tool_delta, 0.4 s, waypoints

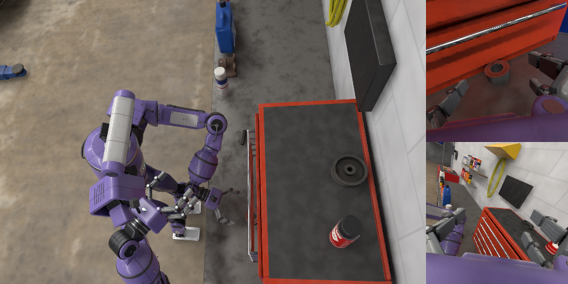R -267 992 348, 64 7 77, 76 -20 -62, 128. L -124 1575 401, 87 34 -35, -37 -1 -93, 128. Camera 2542, -14 89 44, 99 16 0

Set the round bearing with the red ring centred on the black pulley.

R500500500500500500500 L510504517509504498500
